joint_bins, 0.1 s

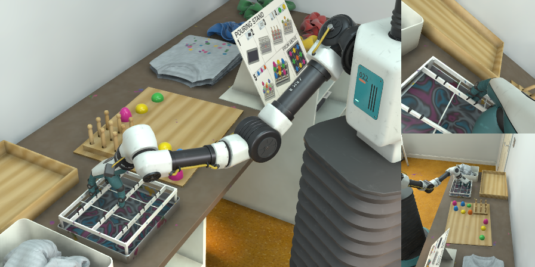R joints 45 -4 57 -31 -79 57, 644 -271 61, 0 5 -100, 58 -81 -4, 66, tips 15 6 125, 23 87 126, 6 87 125, -10 42 56, -22 41 51. Torso joints 340. Base. Camera 921 855 1025, -36 -75 -56, -90 43 0

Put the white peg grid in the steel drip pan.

128 128 127 128 129 129 135 128 128 128 128 128 128 128 128 128 128 128 128 128 128 128 128 128 128 128
